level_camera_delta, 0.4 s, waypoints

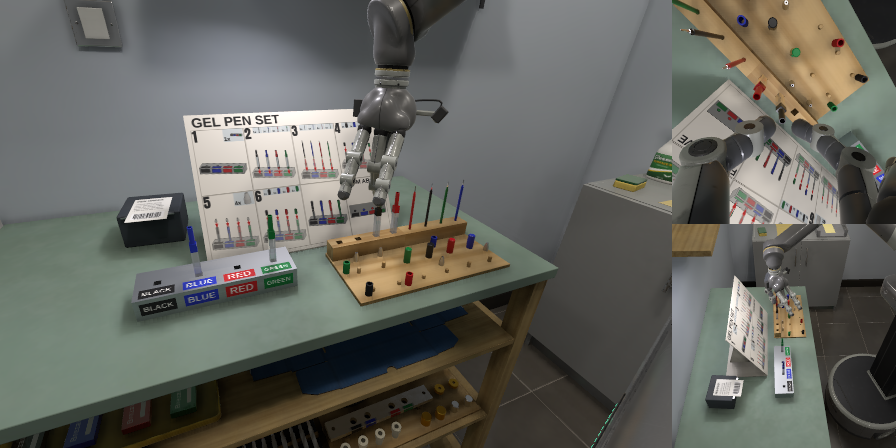R 93 232 625, -2 100 -6, -38 -6 -92, 16, tips 0 -21 176, 30 125 157, 0 18 178, -30 125 157. Camera 389, 1 46 89, 100 -3 0

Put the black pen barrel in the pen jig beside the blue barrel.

R499525499500500500501t500499500i500500500m500500500r500501501
